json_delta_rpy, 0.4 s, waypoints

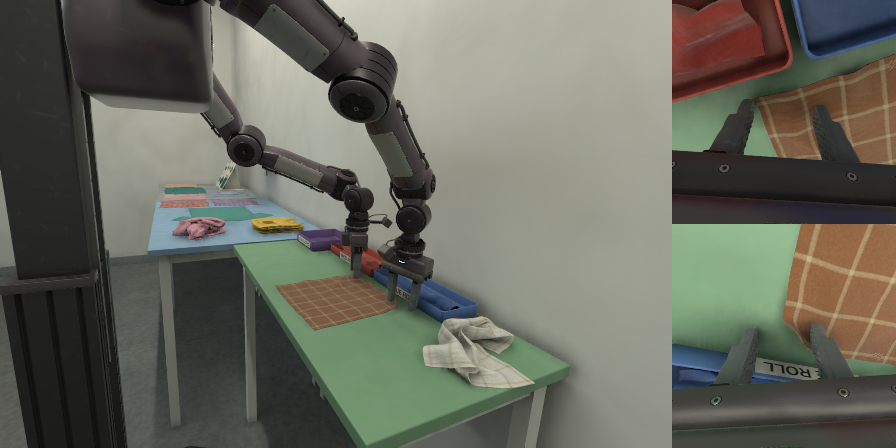R 549 -76 20, 0 10 -100, -38 92 9, 48. L 539 140 25, 0 0 -100, -36 -93 0, 54. Base. Camera 69 -702 365, 42 88 -21, 91 -42 3

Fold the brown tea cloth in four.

{"right": {"position": {"x": 7.1, "y": -20.6, "z": -0.4}, "rotation": {"roll": -2.6, "pitch": 1.0, "yaw": -15.0}}, "left": {"position": {"x": -5.2, "y": 0.5, "z": 19.8}, "rotation": {"roll": 0.0, "pitch": 0.1, "yaw": -5.4}}}
